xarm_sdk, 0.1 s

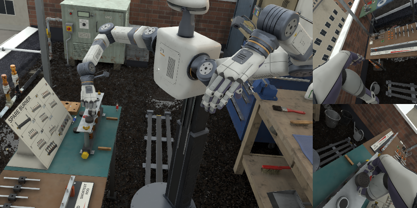R 407 -231 1019, 1 -1 -100, 24 97 -1, 22, tips 14 22 124, 15 73 125, 6 45 63, -10 43 56, -22 42 51. L 348 534 1495, 0 0 -100, -100 0 0, 96, tips 15 12 123, 21 -106 124, 4 -106 125, -13 -107 122, -28 -104 102. Base. Camera 851 939 1832, -51 -69 -52, -84 54 10
right.set_servo_cartesian([407.3, -230.6, 1018.7, -179.6, 0.5, 166.2])
right.set_gripper_position(197)
right.move_thumb(14.2, 21.5, 123.9)
right.move_index(14.7, 72.5, 125.2)
right.move_middle(6.3, 45.1, 62.6)
right.move_ring(-10.4, 42.6, 55.9)
right.move_little(-21.9, 41.8, 50.7)
left.set_servo_cartesian([348.1, 534.4, 1494.7, -180.0, 0.0, -90.0])
left.set_gripper_position(850)
left.move_thumb(15.1, 12.0, 123.1)
left.move_index(21.1, -105.7, 124.2)
left.move_middle(4.0, -106.2, 125.3)
left.move_ring(-12.6, -106.9, 121.5)
left.move_little(-28.2, -104.4, 102.2)
base.move(0.0, 0.0, 0.0)

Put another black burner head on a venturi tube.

right.set_servo_cartesian([407.2, -230.5, 1016.9, -179.6, 0.5, 166.2])
right.set_gripper_position(63)
right.move_thumb(15.2, 38.5, 120.0)
right.move_index(17.2, 55.6, 121.3)
right.move_middle(6.3, 44.3, 63.1)
right.move_ring(-10.2, 42.1, 56.2)
right.move_little(-21.5, 41.8, 50.6)
left.set_servo_cartesian([347.9, 534.4, 1494.7, -180.0, 0.0, -90.0])
base.move(0.1, 0.1, 0.0)
